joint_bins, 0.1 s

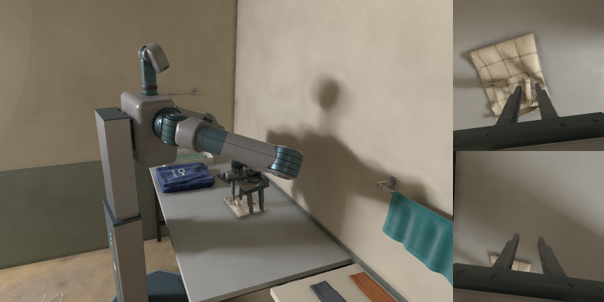R joints 81 60 -115 132 -125 69 -3, 438 -300 132, 14 -1 -99, -99 10 -14, 44. L joints 71 9 -106 96 67 -74 -13, 499 -43 54, 2 0 -100, -96 26 -2, 33. Torso joints 834. Base. Camera -331 -1260 900, 49 79 -36, 85 -52 2

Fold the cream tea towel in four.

128 128 128 128 128 128 128 88 128 128 128 128 128 128 127 65 128 128 128 128
